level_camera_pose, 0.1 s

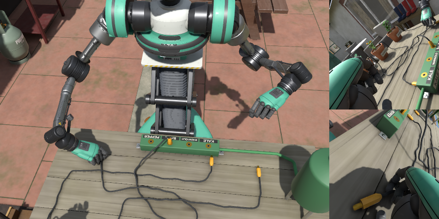R -334 1036 581, 0 100 0, 100 0 -8, 21, tips 17 22 106, 17 72 108, 6 43 74, -10 40 66, -21 39 60. L 308 839 634, -33 91 -25, 75 41 53, 18, tips 17 -24 106, 17 -70 108, 6 -43 74, -10 -40 66, -21 -39 60. Base. Camera 1035, -3 78 63, 100 4 0
R416759395500600500600500492021t500500500i500500500m500500500r500500500l500500500 L577710408467591475575541553018t500500500i500500500m500500500r500500500l500500500 B500500500

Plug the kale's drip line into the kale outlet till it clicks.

Ri500500499 L577710408467591475574541553018m500499499r500499500l500500499
